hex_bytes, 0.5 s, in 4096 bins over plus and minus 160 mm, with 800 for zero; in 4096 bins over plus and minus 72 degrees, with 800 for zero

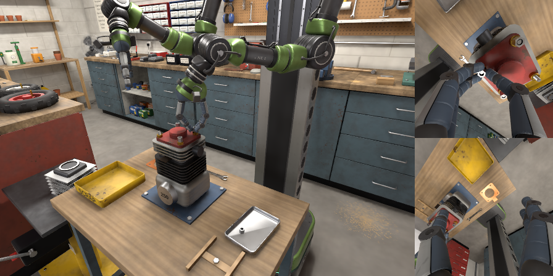R -282 164 833, 0 100 0, -28 0 96, 126, tips 0 -75 146, 12 74 147, -12 74 147. L -53 292 686, 0 100 -1, -99 0 -16, 2, tips 0 10 146, 12 -8 146, -12 -10 147. Base. Camera 549, -2 44 90, 100 4 0

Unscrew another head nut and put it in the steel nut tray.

8008008008008008000008008008008008008008008008007D07ED8037C3883CB4D4D8008827FA80075E8038007927FD800800800
